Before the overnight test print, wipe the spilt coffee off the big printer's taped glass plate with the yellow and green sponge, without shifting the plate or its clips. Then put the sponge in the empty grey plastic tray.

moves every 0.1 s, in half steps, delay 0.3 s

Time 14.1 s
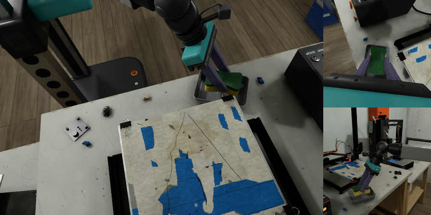C559 R530632347548586485470500404048e480574376

R500526500500500500522
R500514500
hold
hold
hold
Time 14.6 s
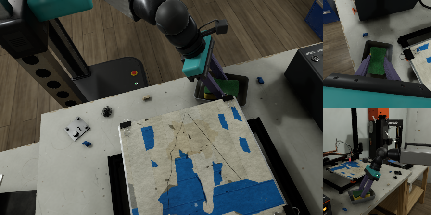C559 R530641347548586486473500404048e479582375

hold
hold
hold
R496492501
R490480503500500500516
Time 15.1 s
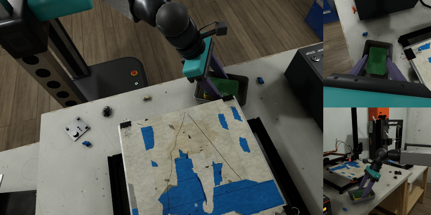C559 R530642347548586486473500404070e479582375

R481466506
R475452508
R478440511
R483432514
R487422516
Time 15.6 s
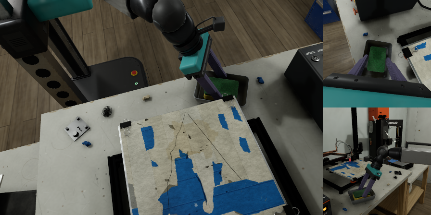C559 R527638347548586486473500404070e477579376

R489414518
R491418518
R494432515
R496452511
R498470507
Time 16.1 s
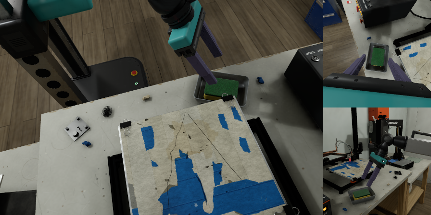C559 R523618351548586486472500404086e473562380

R500486503
hold
hold
hold
R500500500
